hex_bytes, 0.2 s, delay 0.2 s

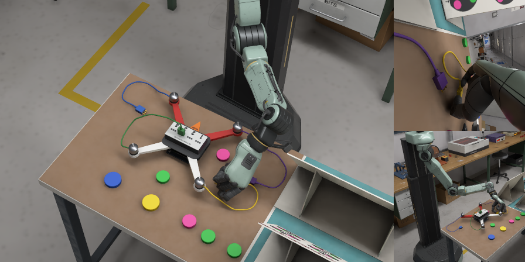R 77 1645 983, -59 80 13, -26 -3 -96, 17, tips 22 31 128, 23 80 130, 8 53 79, -14 51 70. Camera 1650, 0 81 58, 100 0 0

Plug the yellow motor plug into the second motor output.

7AA80179F80F83781BDF18008008008008008008008018218007EC81A
